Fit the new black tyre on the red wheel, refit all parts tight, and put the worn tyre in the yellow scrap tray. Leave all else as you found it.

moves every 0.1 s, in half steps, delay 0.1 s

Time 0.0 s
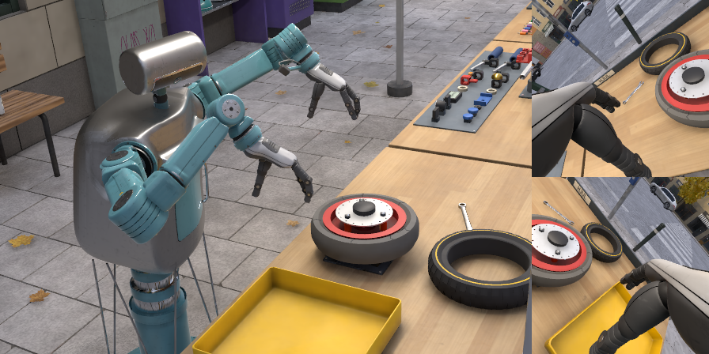C525 R495679612500600500597500475096t515488623i521606624m504606625e423667576 L531673707500600500403500525096t515512623i521394624m504394625e500650782

hold
B501500494
B504501479
B507501462
B509501450
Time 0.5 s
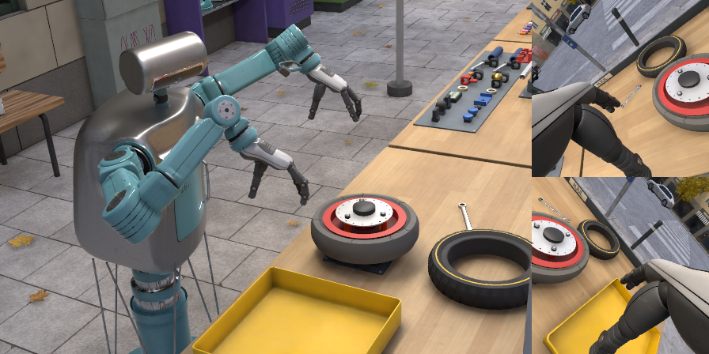C525 R490679606500600500595500469096t515488623i521606624m504606625e416667575 L532673699500600500405500531096t515512623i521394624m504394625e505650776

B509501447
B508501454
B506501469
hold
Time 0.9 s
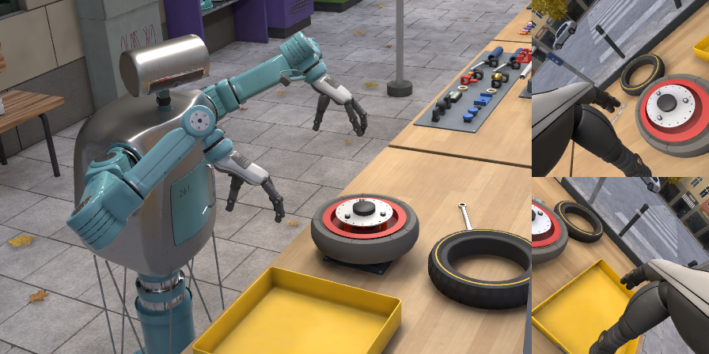C525 R478679593500600500590500456096t515488623i521606624m504606625e401667572 L532673679500600500410500543096t515512623i521394624m504394625e517650759

hold
hold
hold
hold
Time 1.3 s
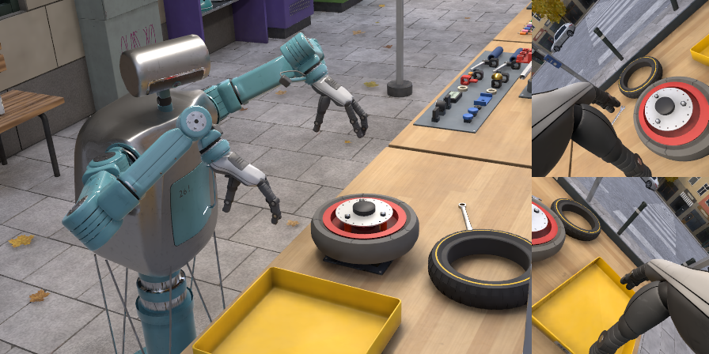C525 R478679593500600500590500456096t515488623i521606624m504606625e401667572 L532673680500600500410500543096t515512623i521394624m504394625e517650759

hold
R500500504503500499500
R502502513507500499500
R505506521513500498500e496496500
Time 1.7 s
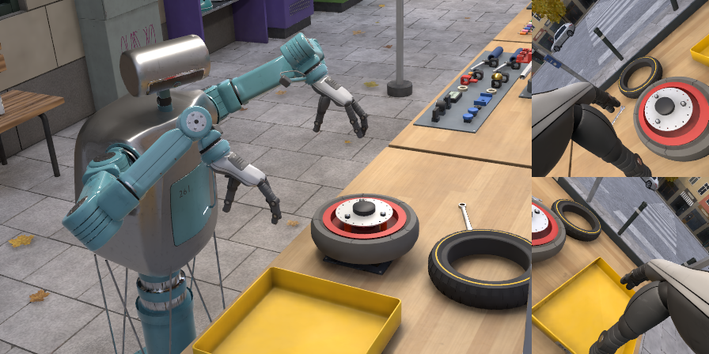C525 R478679595501600502590500456096t515488623i521606624m504606625e401667572 L532673680500600500410500543096t515512623i521394624m504394625e517650759

R507506533521500495500e491494500
R505506544531502494500e487494499
R506506556540502494500e487494499
R504504566549504498500e483496498
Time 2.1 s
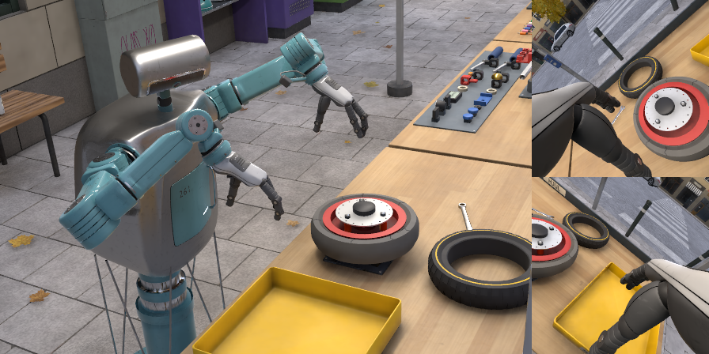C525 R480681605504597523590506456096t515488623i521606624m504606625e399665572 L532673680500600500410500543096t515512623i521394624m504394625e517649759

R501500576558508498500e483498498
R500492582568514501500e479496500 Le500500500
R497482585577518506500e478496499 Le500502500
R497468583586522509500e474496502
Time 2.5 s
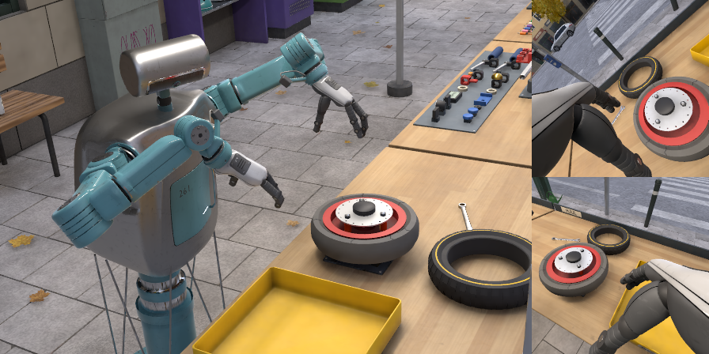C525 R480678624508575565585529457096t515488623i521606624m504606625e395664572 L532673680500600500410500544096t515512623i521394624m504394625e517650759

R500454578597528515500e474498502
R503438565605532521500e473498503
R508428548612536530500e470502501
R518420521618542538500e471502502
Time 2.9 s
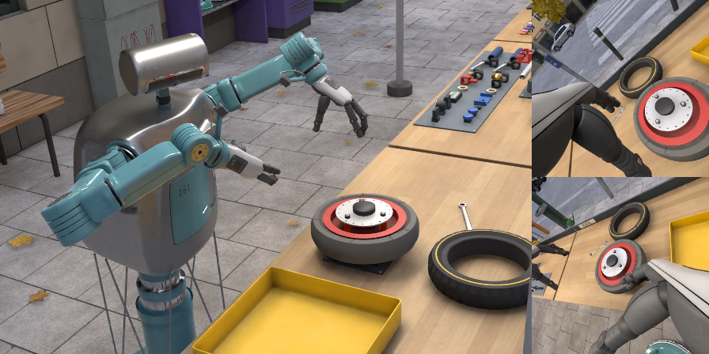C525 R481663639521513597570568476096t515488623i521606624m504606625e389664572 L532673680500600500410500543096t515512623i521394624m504394625e516649759

R527418492626546545500e467504502
R533424461632548550500e469506503
R540442428637550553500e464508503
R544464403640550557500e469508503
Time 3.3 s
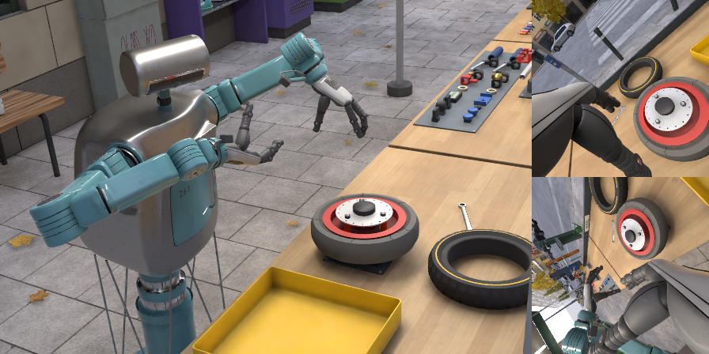C525 R490645631560446559542584535096t515488623i521606624m504606625e383665573 L532673680500600500410500544096t515512623i521394624m504394625e517649759

R542484386643548556500e476510503
R537502383642546553500
R532512392639544550500
R523516408635542545500
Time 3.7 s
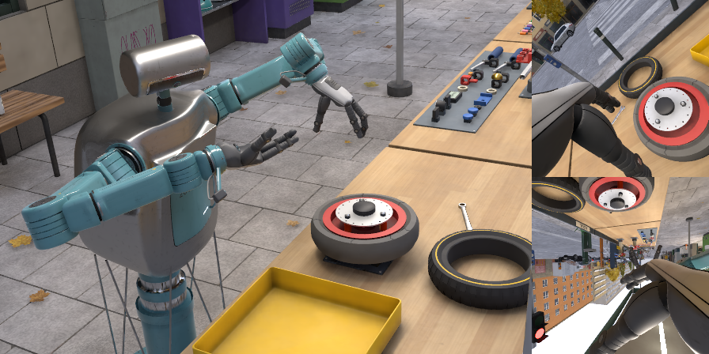C525 R499645603587459474540530587096t515488623i521606624m504606625e379665574 L532673679500600500410500544096t515512623i521394624m504394625e517649759

R515524428629540539500
R506534448622540535500
R495544468618540535500e519474503
R485552482609542535500e514472503
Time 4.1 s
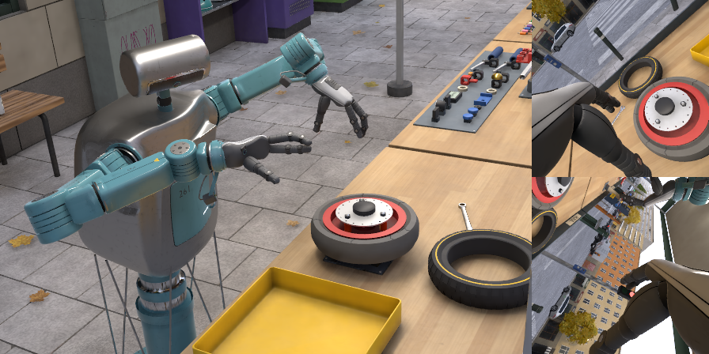C525 R500654590576526441565467568096t515488623i521606624m504606625e382661574 L532673679500600500410500543096t515512623i521394624m504394625e517649759

R475554495600542535500e516474504
R466556508591542534500e515474506
R459554516582544534500e513476505
R455550523570542534500
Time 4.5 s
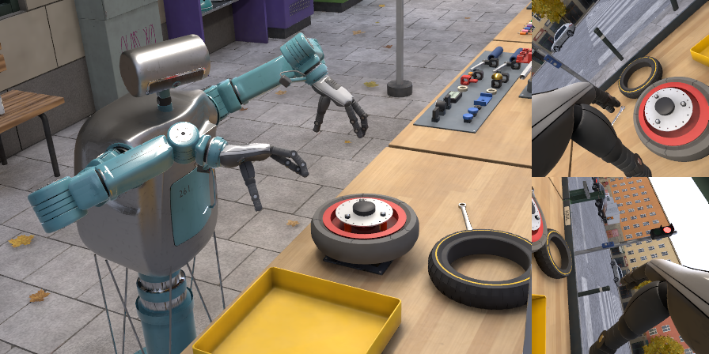C525 R492668591546578458589456515096t515488623i521606624m504606625e385656575 L532673679500600500410500544096t515512623i521394624m504394625e517649759

R451544526560540533500
R451536528552538531500
R452528528542534528500
R456522526533530527500
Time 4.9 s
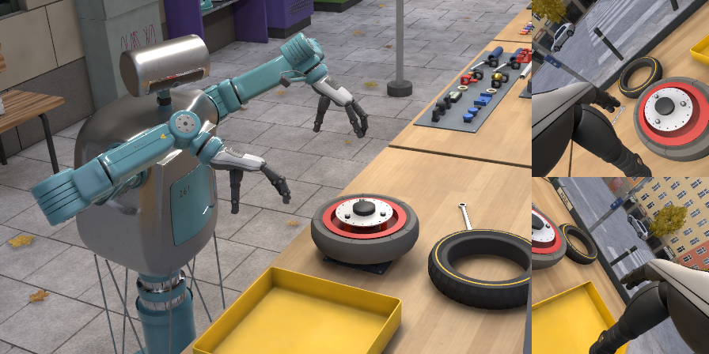C525 R480677598518597484595479475096t515488623i521606624m504606625e387653576 L532673679500600500410500544096t515512623i521394624m504394625e517649759

R461518522526526523500
R467512518520520518500
R474508513515516515500
R482506508508510511500
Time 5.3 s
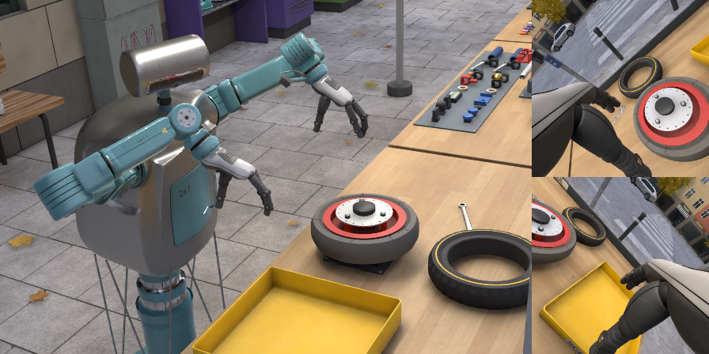C525 R472680603502600498591497458096t515488623i521606624m504606625e388651576 L532673679500600500410500543096t515512623i521394624m504394625e517649759

R491502504504506505500
R497500501502502501500
R500500500
hold
hold
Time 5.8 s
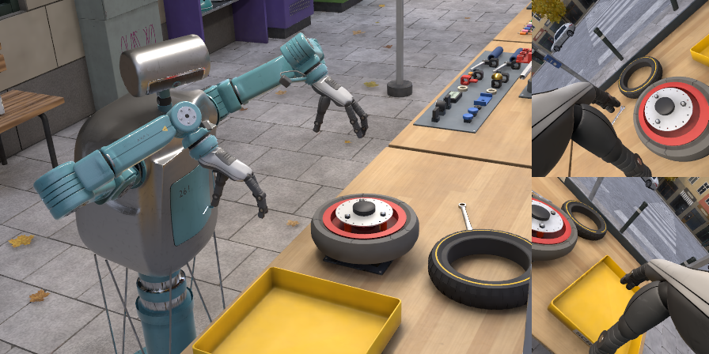C525 R471680604500600500590500456096t515488623i521606624m504606625e389651576 L532673680500600500410500543096t515512623i521394624m504394625e516649759

L508502502496506503500
L520506504492516507500
L539512508485530515500
L556518510480542523500
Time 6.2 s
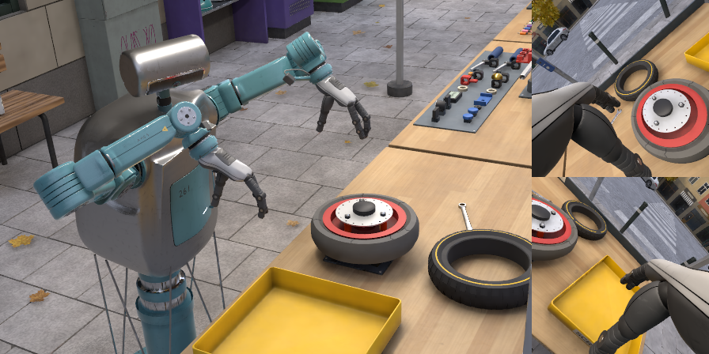C525 R471680604500600500590500456096t515488623i521606624m504606625e389651576 L536674680494600495416498554096t515512623i521394624m504394625e518654764

L569522511476550528500
L574524511472554530500
L572522510471554527500
L564520508474548522500
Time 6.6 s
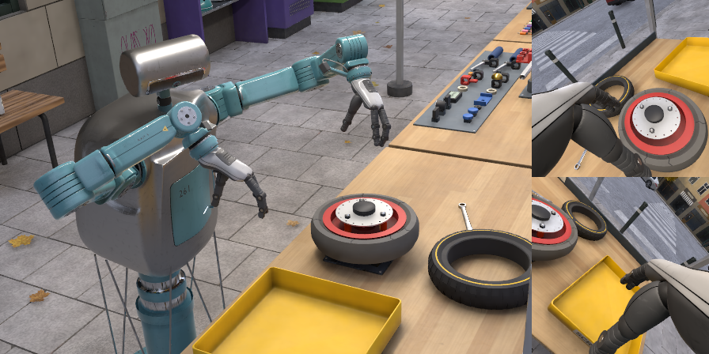C525 R471680604500600500590500456096t515488623i521606624m504606625e389651576 L550678682468593483443496582096t515512623i521394624m504394625e521666765

L547516506481536514500
L529512505488522509500
L512506502495510504500
L504502502
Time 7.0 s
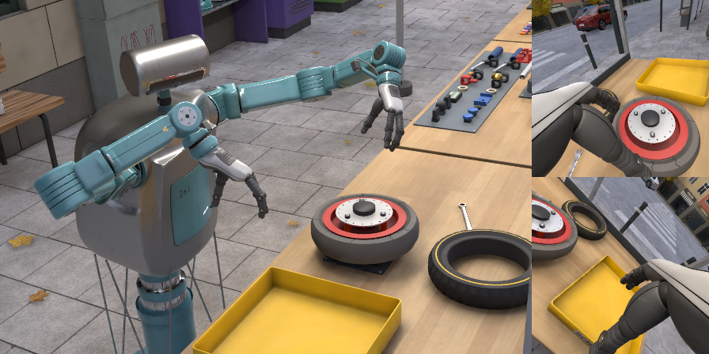C525 R471680604500600500590500456096t515488623i521606624m504606625e389651576 L556681682457588481460500592096t515512623i521394624m504394625e522669758

hold
hold
L498504492504492497500t500498501i500502501m500503500
L492510482507480495500t500492501i500508501m500508500
L483520465516462491500t500489501i500511501m500512500
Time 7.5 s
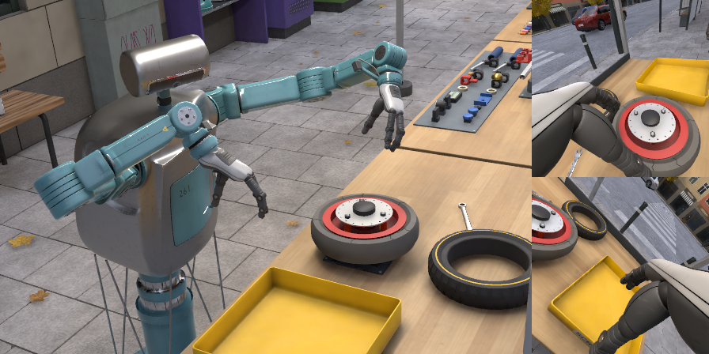C525 R471680604500600500590500456096t515488623i521606624m504606625e389651576 L556681681459589481456499590096t515511624i521396625m504395625e522670759

L476530452521448487500t500488500i500512500m500512500
L470536442523438483500t500493501i500503500m500502500e497472496
L469540437525432484500t501475500i500515501m500508500
L468538434526430482500t500496500i500502500m500501500
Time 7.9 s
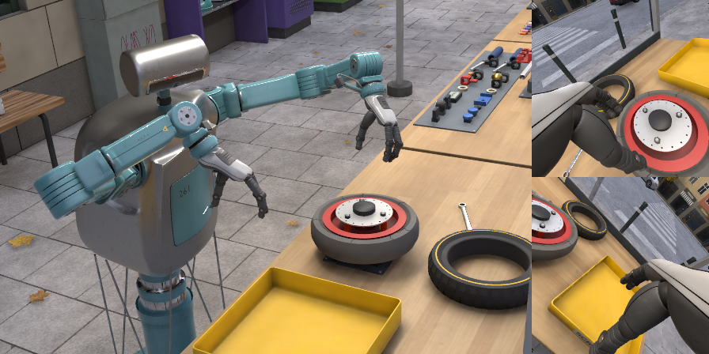C525 R471680604500600500590500456096t515488623i521606624m504606625e389650576 L552688671476596483425493565076t515497625i521407626m504406625e521665758

L469540432526430482500t500483499i500511500m500507500
L471536436523434483500t499511499i500495499m500499500
L475534443520440484500m500499500
L482524458517456486500m500498500
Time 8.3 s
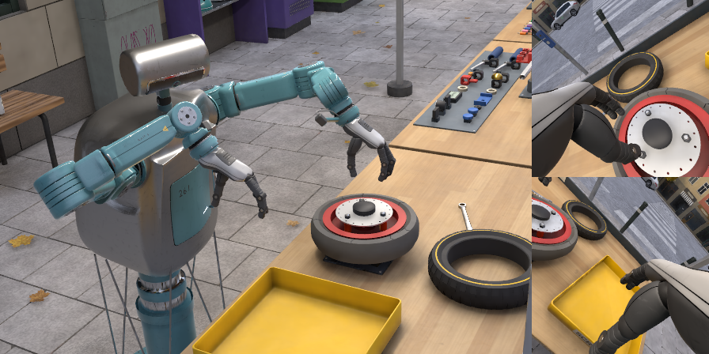C525 R471681604500600500590500456096t515488623i521606624m504606625e389650576 L546697658494600494402496521061t515489625i521414626m504411625e517659736

L489516474511472492500t500505500
L495508488505486498500
hold
L500500500500500500500
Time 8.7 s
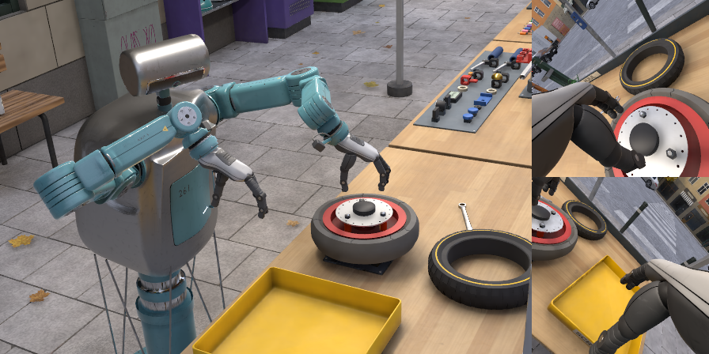C525 R471680604500600500590500456096t515488623i521606624m504606625e389650576 L544699653500600500400500502072t515497625i521410625m504409625e514659727

hold
L500502500
L500512500
L500526500
L500538500
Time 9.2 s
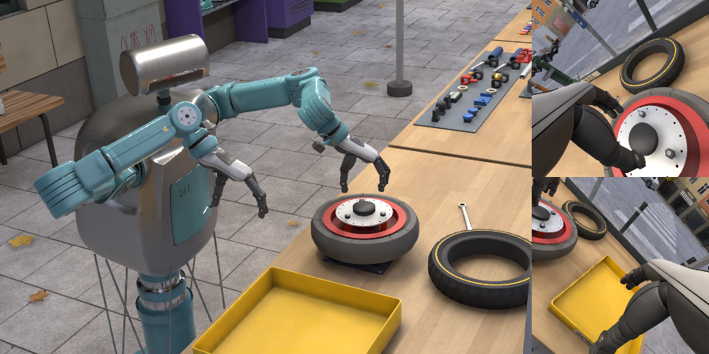C525 R471680604500600500590500456096t515488623i521606624m504606625e388650576 L544701653500600500400500502072t515497625i521410625m504409625e515661727

L499546502e506516506
L499544502
L500534500
L500528500
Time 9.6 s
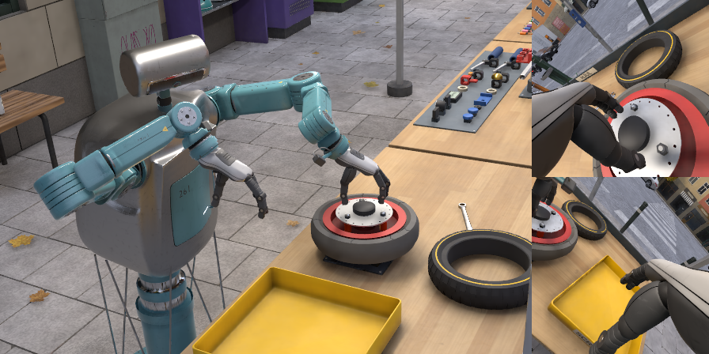C525 R471681604500600500590500456096t515488623i521606624m504606625e389651576 L544710653500600500400500502072t515497625i521410625m504409625e516664727

L500524500
L500514500
hold
L500504500
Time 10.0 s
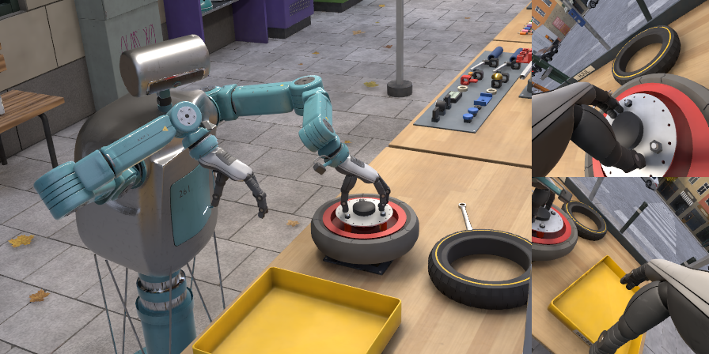C525 R471680604500600500590500456096t515488623i521606624m504606625e389651576 L544714653500600500400500502072t515497625i521410625m504410625e516666728

hold
Lt500498500i500503500m500503500
Lt500496500i500505500m500505500
L500504500i500505500
Lt500496500i500505500m500505500
Lt500496500i500505500m500505500
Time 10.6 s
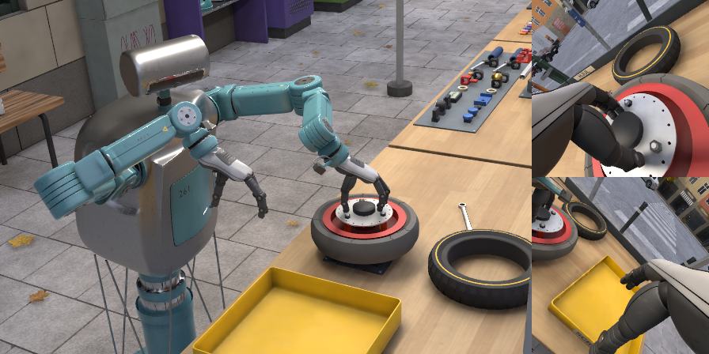C525 R471680604500600500590500456096t515488623i521606624m504606625e389651576 L544714653500600500400500502065t515495624i521415625m504413625e516666728

Lt500496500i500505500m500505500
Lt500496500i500505500m500505500
Lt500495500i500505500m500505500
L500504500500500500500i500505500m500505500
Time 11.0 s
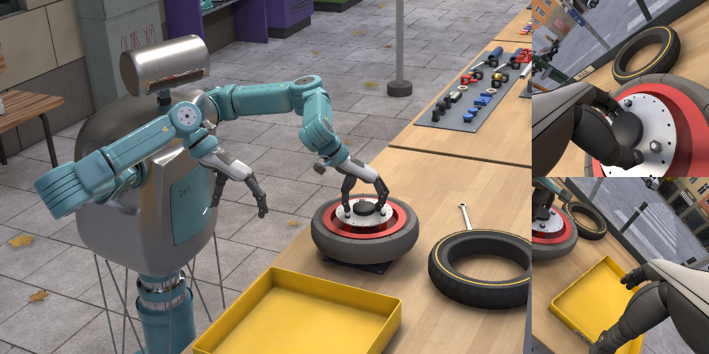C525 R471680604500600500590500456096t515488623i521606624m504606625e389651576 L544714653500600500400500502057t515491624i521418625m504420625e516666728

Lt500495500i500501500m500504500
Lt500495500m500499500
Li500499500
Lt500495500
Lt500495500
hold
Lt500495500
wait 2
Lt501487498i500509499m500504499
Lt502472494i500519497m500509498
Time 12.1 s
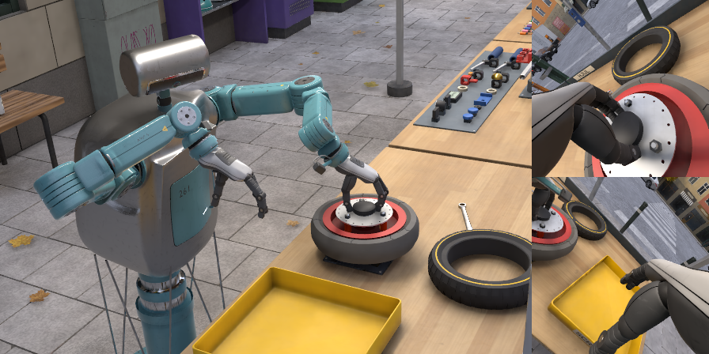C525 R471680604500600500590500456096t515488623i521606624m504606625e389651576 L544714653500600500400500502049t515484624i521419625m504420625e516666728

Lt504461488i499526495m500514497
Li499525495
Lt504461488i499527494m501514497
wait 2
L502500501
L500494500
L501488498
L501482498
